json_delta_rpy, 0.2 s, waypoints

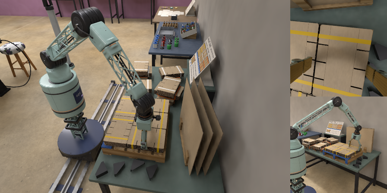R 804 -370 141, 0 16 -99, 0 -99 -16, 161. Base. Camera 938 -1083 1055, -15 76 -63, 99 17 -3

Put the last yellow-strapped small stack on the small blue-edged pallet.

{"arm": {"position": {"x": -0.2, "y": -2.8, "z": 22.0}, "rotation": {"roll": 0.1, "pitch": -0.1, "yaw": 0.0}}, "base": {"forward": 0.0, "left": 0.2, "turn_left": 0.0}}
